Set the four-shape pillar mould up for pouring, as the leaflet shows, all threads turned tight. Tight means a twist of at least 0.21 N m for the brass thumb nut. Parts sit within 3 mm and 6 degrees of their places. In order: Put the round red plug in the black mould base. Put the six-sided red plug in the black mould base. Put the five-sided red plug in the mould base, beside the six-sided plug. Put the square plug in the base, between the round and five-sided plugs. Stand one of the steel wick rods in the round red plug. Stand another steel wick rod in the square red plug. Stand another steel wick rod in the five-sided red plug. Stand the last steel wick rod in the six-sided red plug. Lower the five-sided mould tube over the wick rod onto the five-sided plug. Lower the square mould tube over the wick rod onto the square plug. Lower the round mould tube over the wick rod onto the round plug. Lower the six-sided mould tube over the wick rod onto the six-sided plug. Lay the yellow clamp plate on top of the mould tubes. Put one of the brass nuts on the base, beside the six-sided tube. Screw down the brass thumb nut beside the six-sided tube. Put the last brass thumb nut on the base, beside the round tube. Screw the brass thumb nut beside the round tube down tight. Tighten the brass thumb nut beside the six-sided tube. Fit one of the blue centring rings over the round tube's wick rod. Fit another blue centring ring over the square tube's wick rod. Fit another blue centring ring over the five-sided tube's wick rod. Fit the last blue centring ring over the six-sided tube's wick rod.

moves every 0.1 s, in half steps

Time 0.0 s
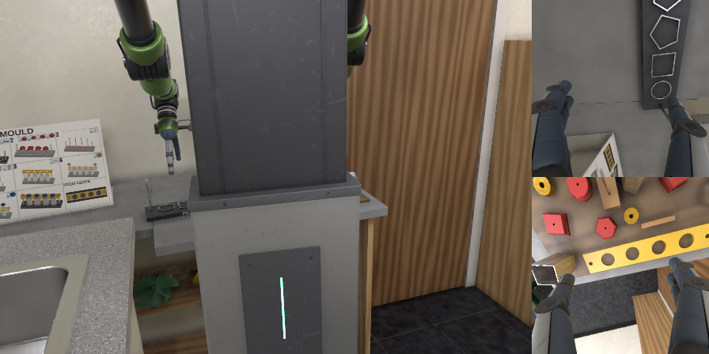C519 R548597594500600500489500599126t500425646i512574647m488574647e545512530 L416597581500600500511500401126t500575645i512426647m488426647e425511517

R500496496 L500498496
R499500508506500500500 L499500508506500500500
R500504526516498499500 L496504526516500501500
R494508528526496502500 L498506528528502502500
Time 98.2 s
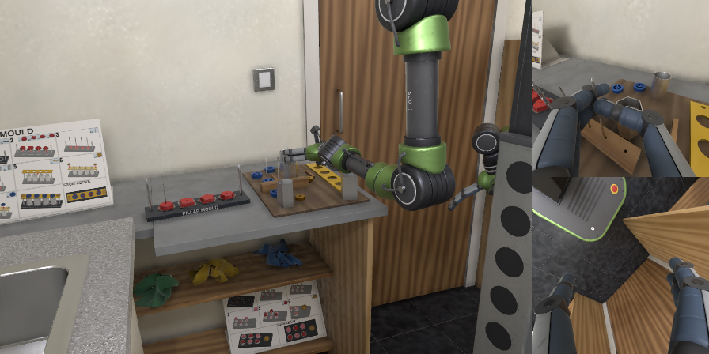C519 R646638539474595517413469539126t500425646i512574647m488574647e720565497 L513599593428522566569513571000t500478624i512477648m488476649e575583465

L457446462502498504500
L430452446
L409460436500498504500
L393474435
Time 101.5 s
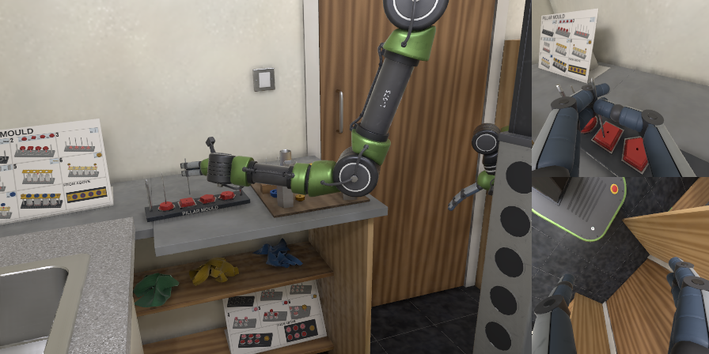C519 R646638539474595517413469539126t500425646i512574647m488574647e720565497 L435596562428521566569512571000t500478624i512477648m488476649e544579485

L487516515510500501500
L489514511
L491514507
L496512504
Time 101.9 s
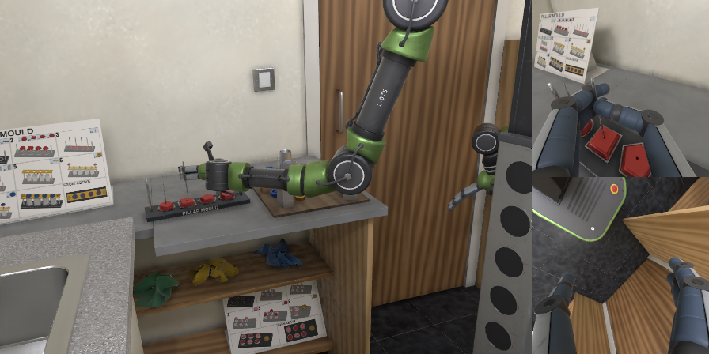C519 R646638539474595517413469539126t500425646i512574647m488574647e720565497 L432599564428518567569509572000t500478624i512477648m488476649e541578486

L496508502
hold
hold
hold
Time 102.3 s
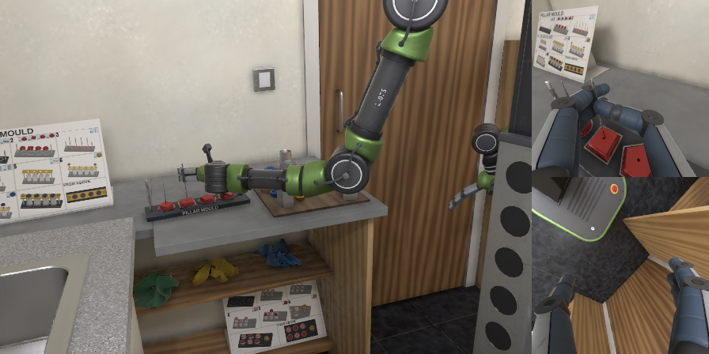C519 R646638539474595517413469539126t500425646i512574647m488574647e720565497 L432601565428518567569509572000t500478624i512477648m488476649e541578486

hold
L502500498
L502502498
L500506500
L498508500
L498508500
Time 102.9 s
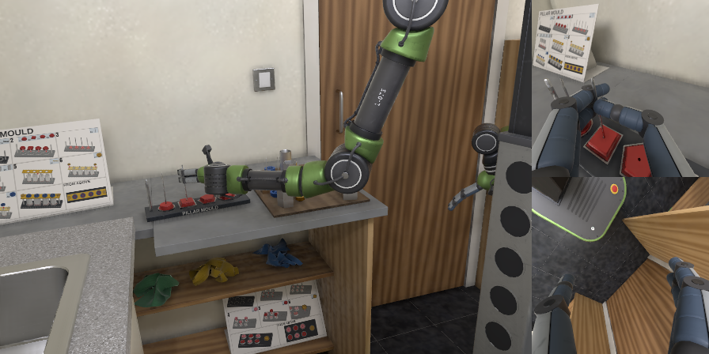C519 R646638539474595517413469539126t500425646i512574647m488574647e720565497 L431602565428518567569509572000t500478624i512477648m488476649e540578486

L500508500
L502508498
L504508498
L504510498
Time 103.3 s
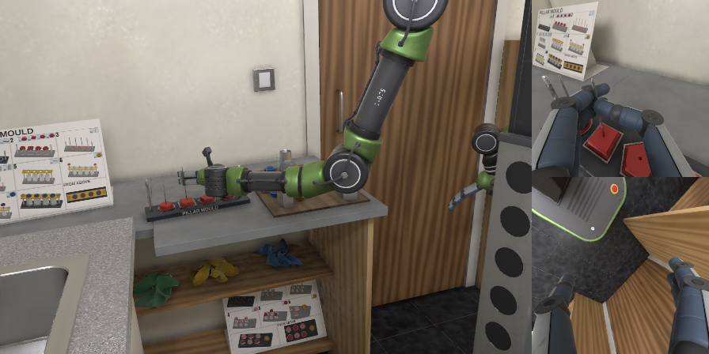C519 R646638539474595517413469539126t500425646i512574647m488574647e720565497 L431604565428518567569509572000t500478624i512477648m488476649e540578487

L502510498
L502508500
hold
hold
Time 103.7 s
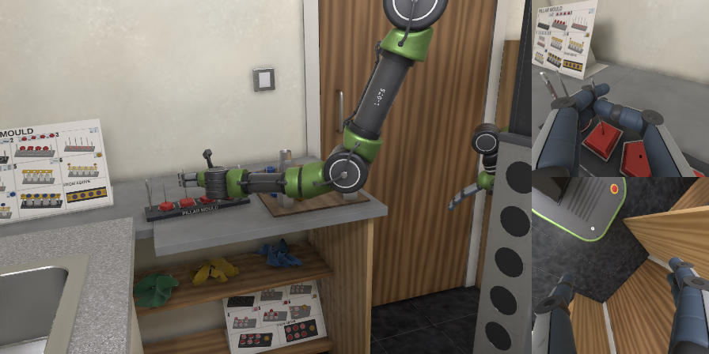C519 R646638539474595517413469539126t500425646i512574647m488574647e720565497 L431605565428518567569509572000t500478624i512477648m488476649e540578487

hold
hold
Lt500501498i500494500m500494500
Lt500502499i500494501m500494501
Li500494501m500493501
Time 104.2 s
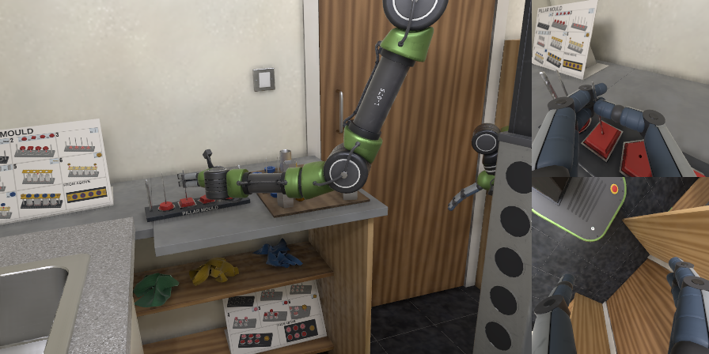C519 R646638539474595517413469539126t500425646i512574647m488574647e720565497 L431605565428518567569509572000t500479623i512472649m488471650e540578487

Lt500501500i500495500m500495500
Lt500499500i500497499m500497499
Li500497499m500497499
Li500497499m500497499
Li500497499m500497499
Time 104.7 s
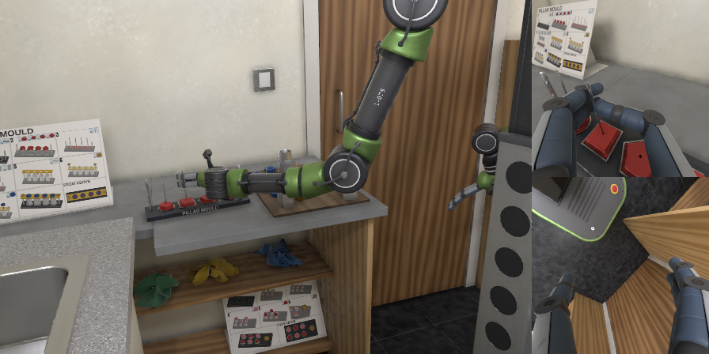C519 R646638539474595517413469539126t500425646i512574647m488574647e720565497 L431605565428518567569509572000t500478623i512467648m488466649e540578487

Li500497499m500497499
Li500496499m500497499
Li500496499
Lm500498498
Lm500499499
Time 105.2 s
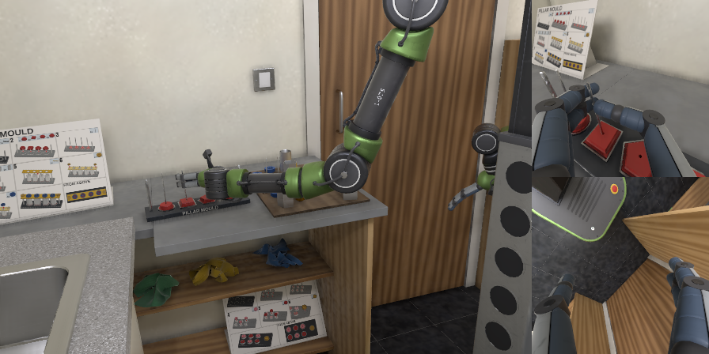C519 R646638539474595517413469539126t500425646i512574647m488574647e720565497 L431605565428518567569509572000t500478623i512463647m488463647e540578487

hold
L504498498
L510496497
L515486483
L519468461
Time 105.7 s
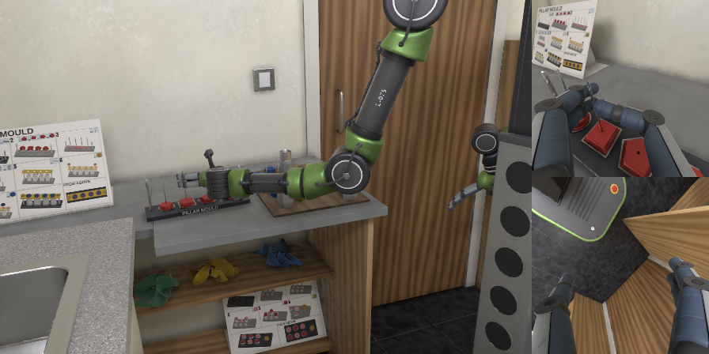C519 R646638539474595517413469539126t500425646i512574647m488574647e720565497 L433604564428518567569509572000t500478623i512462647m488462647e541578486

L538458451
L568460457502500502500
L602468476504500500500
L625470496
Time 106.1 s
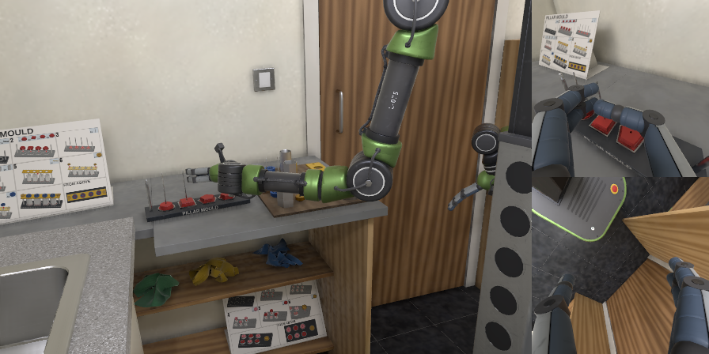C519 R646638539474595517413469539126t500425646i512574647m488574647e720565497 L441599558428518567569509572000t500478623i512462646m488462647e552581482

L638470511504498500500
L640470526502498500500
L639472538502500498500
L637474547506502499500
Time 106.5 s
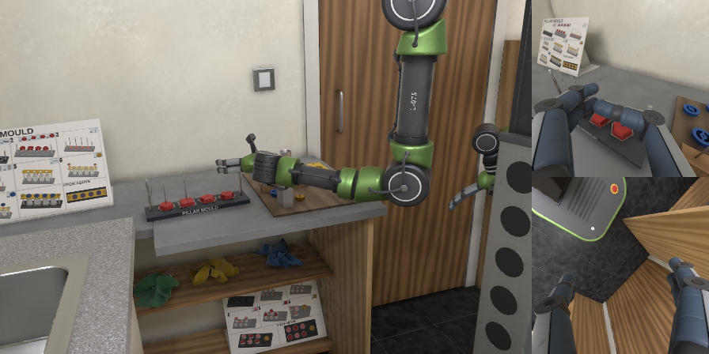C519 R646638539474595517413469539126t500425646i512574647m488574647e720565497 L464594561427517566568507573000t500478623i512462646m488462647e571583476

L634480553510504501500
L632488559514504501500
L627506563516504503500
L619530566516502505500
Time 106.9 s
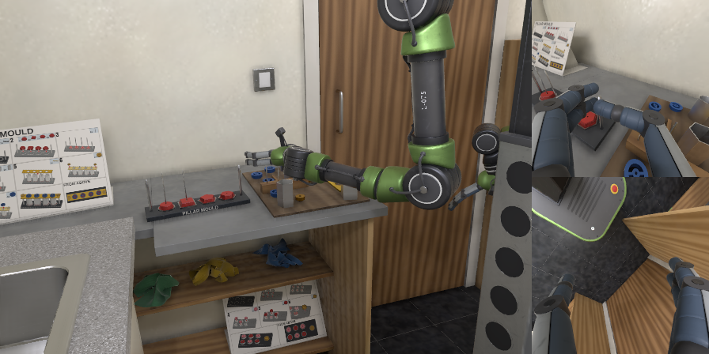C519 R646638539474595517413469539126t500425646i512574647m488574647e720565497 L488592572428512568569502572000t500478623i512462646m488462647e581582467

L609558563515502509500
L593580560515500511500
L576588550513500509500
L559580541511498507500
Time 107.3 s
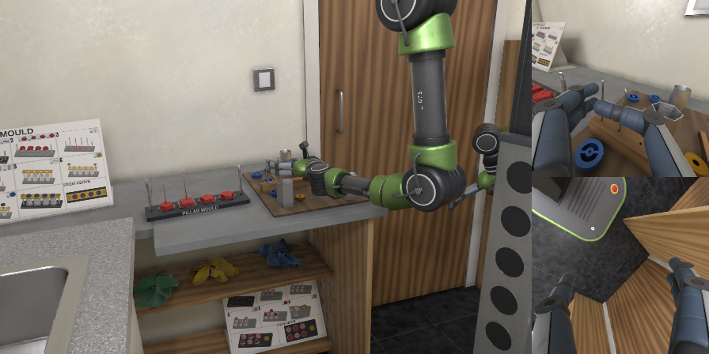C519 R646638539474595517413469539126t500425646i512574647m488574647e720565497 L502602581428503569569500572000t500478623i512462646m488462647e580582463

L540560527
L523534516504500504500
hold
hold
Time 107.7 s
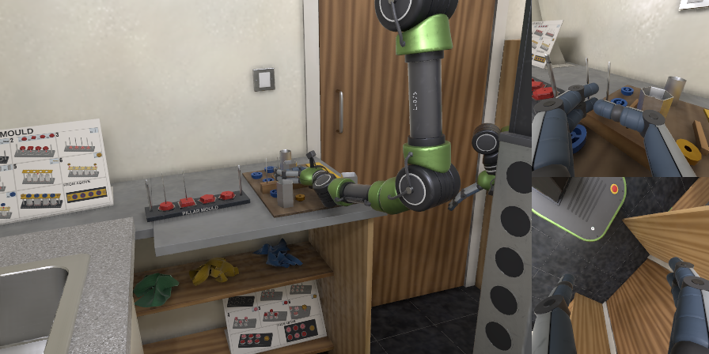C519 R646638539474595517413469539126t500425646i512574647m488574647e720565497 L507610585427499569569500573000t500478623i512462646m488462647e578582464

L500498498500500500500
hold
hold
L497500514
L492500527
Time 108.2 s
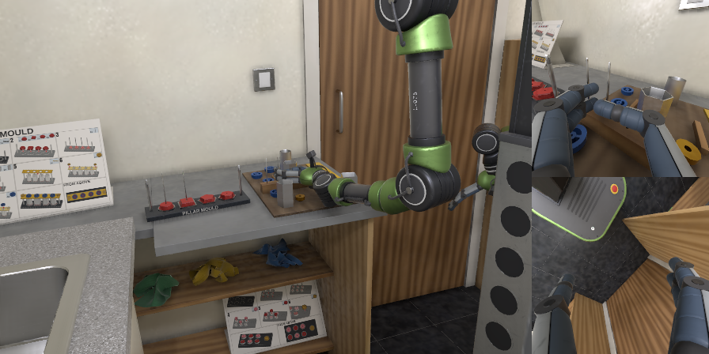C519 R646638539474595517413469539126t500425646i512574647m488574647e720565497 L507610585427499569569500573000t500478623i512462646m488462647e578582464

L485500535498500500500
L481500531
L484500519
hold
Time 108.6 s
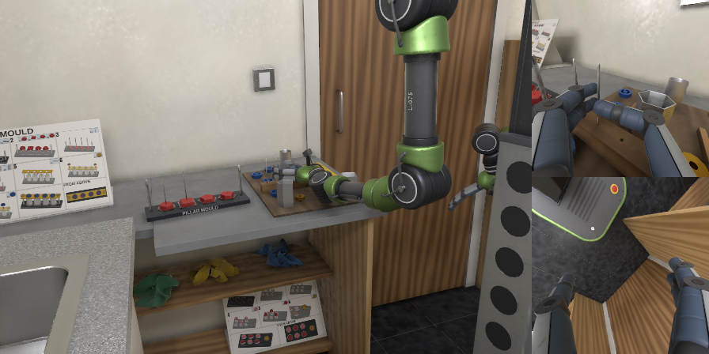C519 R646638539474595517413469539126t500425646i512574647m488574647e720565497 L504610590427500568568500573000t500478623i512462646m488462647e575583469

hold
hold
Li500506500m500506500
Li500503501m500503501
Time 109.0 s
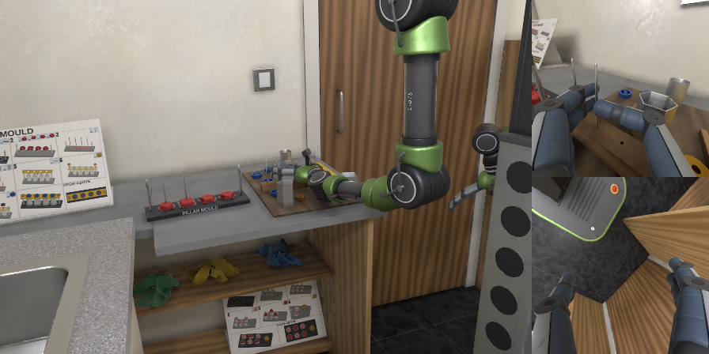C519 R646638539474595517413469539126t500425646i512574647m488574647e720565497 L504610590427500569569501573000t500478623i512465647m488465647e574583469

Li500503501m500503501
Li500503501m500503501
Li500503501m500504501
Li500503501m500504500
Li500504501m500505500
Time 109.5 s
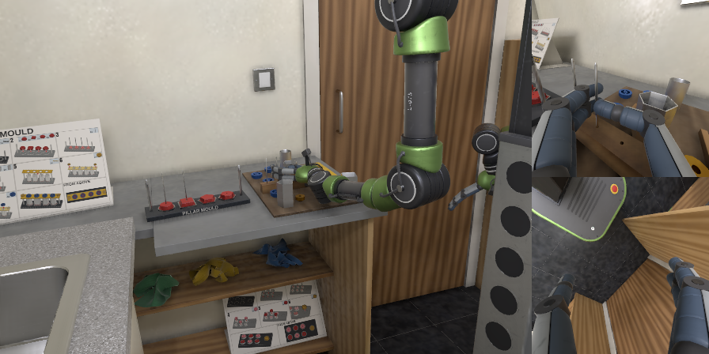C519 R646638539474595517413469539126t500425646i512574647m488574647e720565497 L504610590427500569569501573000t500478623i512468648m488469648e574583469

Li500505500m500505500
Li500505500m500505500
Li500505500m500505500
Li500505500m500505500
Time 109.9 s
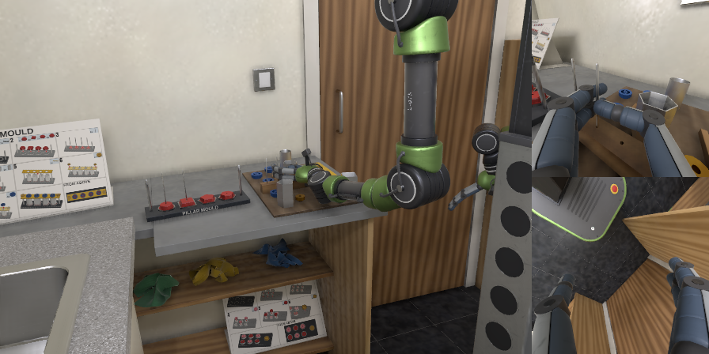C519 R646638539474595517413469539126t500425646i512574647m488574647e720565497 L504610590427500569569501573000t500478623i512474648m488475648e574583469

Li500505500m500505500
Li500506500m500505500
Li500506499m500506499
Lt500499500
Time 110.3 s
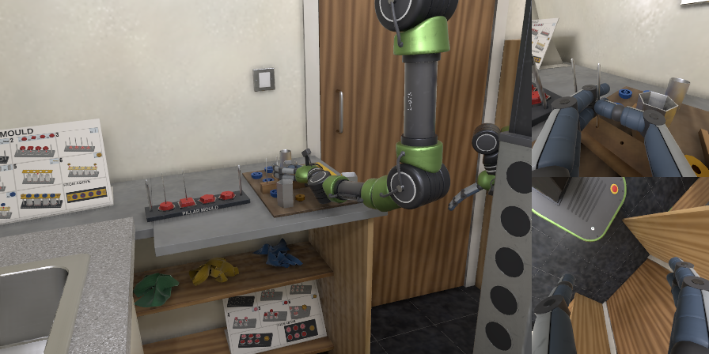C519 R646638539474595517413469539126t500425646i512574647m488574647e720565497 L504610590427500569569501573000t500479623i512477649m488478648e574583469

Lt500498500i500504499m500504499
L498500500
Lt500497499
hold
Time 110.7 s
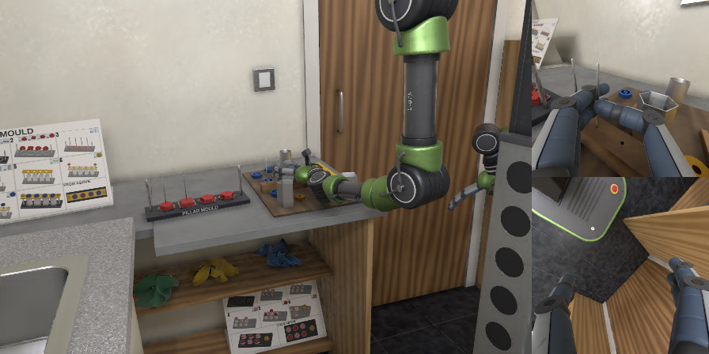C519 R646638539474595517413469539126t500425646i512574647m488574647e720565497 L504610590427500569569501573000t500478623i512476649m488477648e574583469

hold
L500496500
L500494500
L500488500
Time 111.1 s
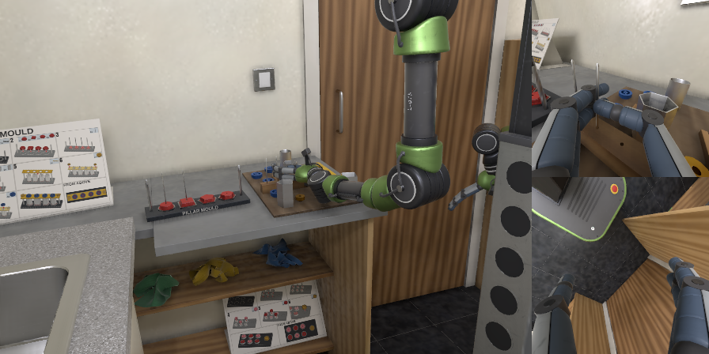C519 R646638539474595517413469539126t500425646i512574647m488574647e720565497 L503610591427500568568501573000t500478623i512476649m488477648e574583469

L500484498
L500480498
L500478498
L500476500
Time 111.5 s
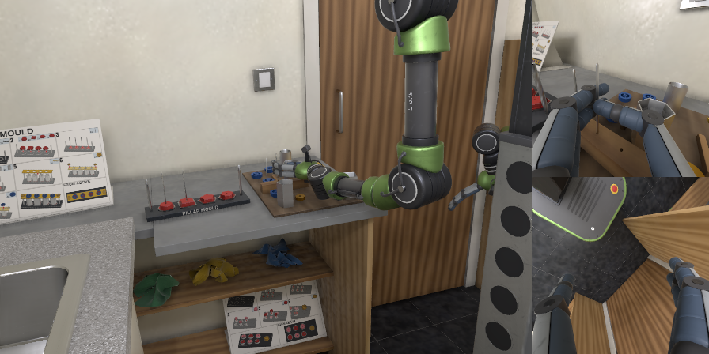C519 R646638539474595517413469539126t500425646i512574647m488574647e720565497 L504607590427500568568501573000t500478624i512476649m488477648e575583468

L500480500
L500484500
hold
hold
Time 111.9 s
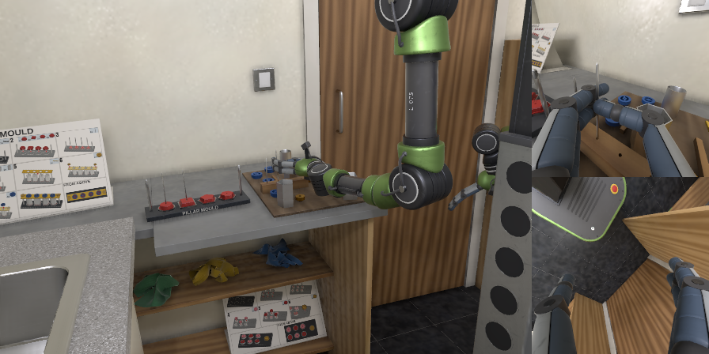C519 R646638539474595517413469539126t500425646i512574647m488574647e720565497 L504604591427500569569501573000t500478624i512476649m488477648e575583468

hold
hold
L500482498
L496462496500502498500
L481442488500504498500
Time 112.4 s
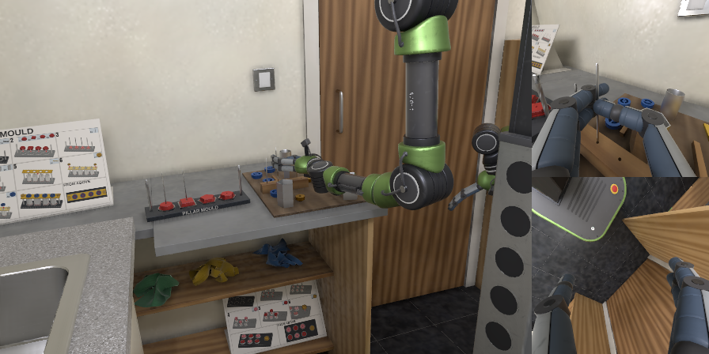C519 R646638539474595517413469539126t500425646i512574647m488574647e720565497 L503601590428500569569500572000t500478624i512476649m488477648e576583467

L460436477498506496500
L433444458496506498500
L412456445
L399470435498500502500
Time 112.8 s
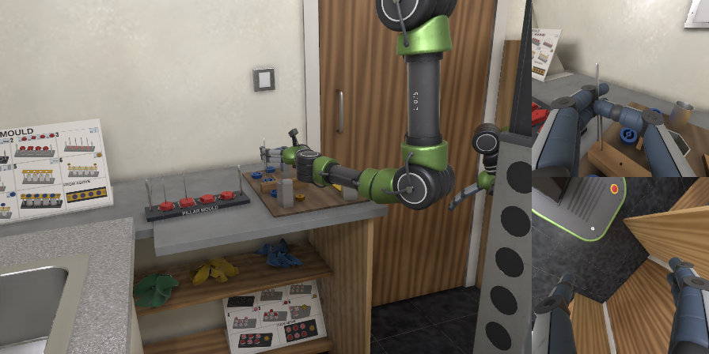C519 R646638539474595517413469539126t500425646i512574647m488574647e720565497 L495593585430502571571500570000t500478624i512476649m488477648e577583468

L391480433
L387490438
L382498446500496502500
L379510454502496502500
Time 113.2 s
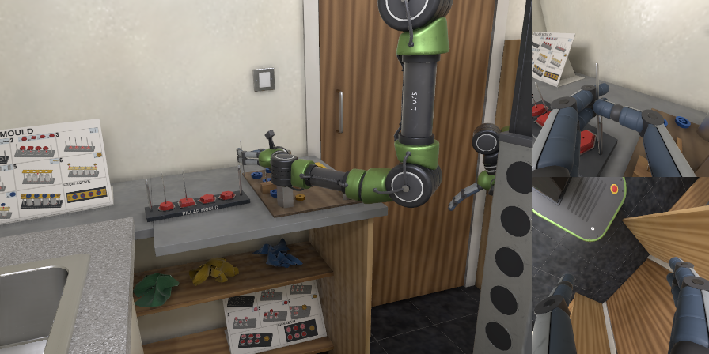C519 R646638539474595517413469539126t500425646i512574647m488574647e720565497 L477591575429502571571501571000t500478624i512476649m488477648e574583474

L381518458
L391528461504496502500
L405532462
L426532468502496500500
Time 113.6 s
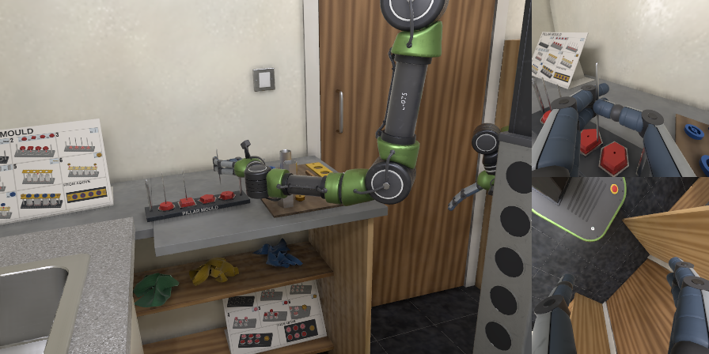C519 R646638539474595517413469539126t500425646i512574647m488574647e720565497 L458595569428500570570501572000t500478624i512476649m488477648e563583480

L446526473
L469518483
L485508491502498500500
hold
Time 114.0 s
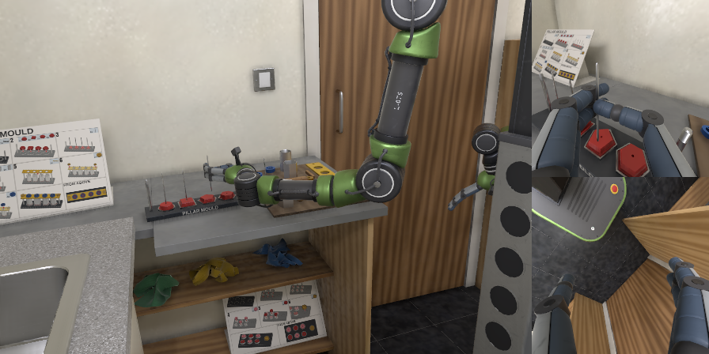C519 R646638539474595517413469539126t500425646i512574647m488574647e720565497 L451598565427499569569500573000t500478624i512476649m488477648e558582481

hold
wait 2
L495506508
L491512515
L486516521
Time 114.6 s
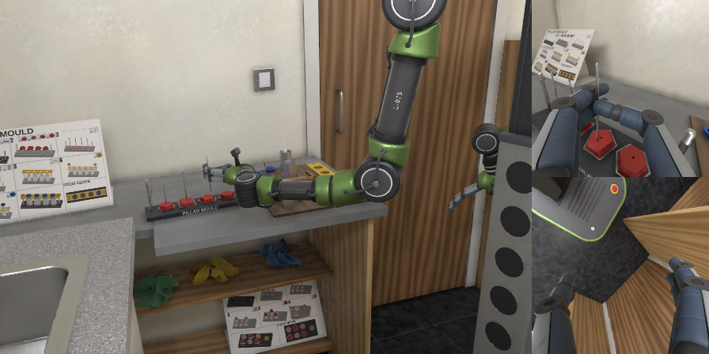C519 R646638539474595517413469539126t500425646i512574647m488574647e720565497 L450599566427499568568500573000t500478624i512476649m488477648e556582482

L488516519
L489518515
L489516509
L492512503
